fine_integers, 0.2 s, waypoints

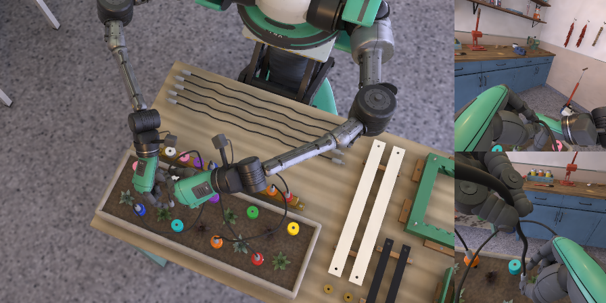R 673 -94 162, 13 52 -85, 99 -16 5, 10, tips 15 29 124, 15 64 126, 7 44 74, -10 40 67, -21 40 59. L 644 -73 304, -23 -75 -63, -91 39 -14, 0, tips 18 -39 125, 21 -52 126, 6 -45 63, -10 -43 56, -22 -42 51. Base. Camera 902 270 1413, -31 -20 -93, -40 92 -7
67252,-9357,16244,-20800,-17898,-6422,1003,1483,2905,12432,1501,6420,12556,667,4397,7408,-977,3978,6654,-2113,3954,5916,64430,-7256,30437,12335,-20189,7512,0,1795,-3938,12483,2090,-5165,12604,648,-4497,6259,-1044,-4252,5608,-2188,-4168,5118,0,0,0

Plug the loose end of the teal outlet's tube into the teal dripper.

67235,-9139,16257,-20800,-17895,-6443,986,1498,2900,12430,1477,6455,12557,663,4407,7340,-978,3979,6655,-2136,3959,5847,64420,-7266,30443,12334,-20189,7512,0,1671,-5530,11941,1975,-3661,12010,650,-4470,6321,-1058,-4211,5638,-2143,-4159,5132,-9,-2,0
